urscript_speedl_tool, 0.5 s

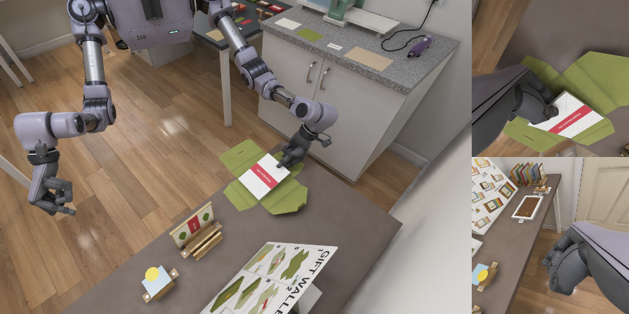R -439 600 310, 60 75 -29, -70 31 -65, 0, tips 21 44 81, 20 47 125, 5 43 74, -11 40 66, -27 38 60. L 144 727 540, -81 42 -41, -34 -90 -26, 2, tips 15 -38 125, 21 -54 126, 5 -55 126, -12 -43 56, -28 -40 51. Base. Camera 765, -1 78 63, 100 2 0

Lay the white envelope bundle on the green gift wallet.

speedl(in_tool([0.000, 0.000, 0.000, 0.00, 0.00, 0.00]), a=5) # right
rq_move(255) # right
set_thumb([0.000, 0.000, 0.000]) # right
set_index([0.000, 0.000, 0.000]) # right
set_middle([0.000, 0.000, 0.000]) # right
set_ring([0.000, 0.000, 0.000]) # right
set_little([0.000, 0.000, 0.000]) # right
speedl(in_tool([0.002, -0.017, 0.005, 0.55, 0.00, -0.10]), a=5) # left
rq_move(255) # left
set_thumb([-0.002, 0.003, 0.002]) # left
set_index([0.000, -0.002, 0.002]) # left
set_middle([0.000, 0.000, 0.000]) # left
set_ring([0.000, -0.001, 0.002]) # left
set_little([-0.001, 0.001, 0.002]) # left
set_base([0.000, 0.000, 0.000])
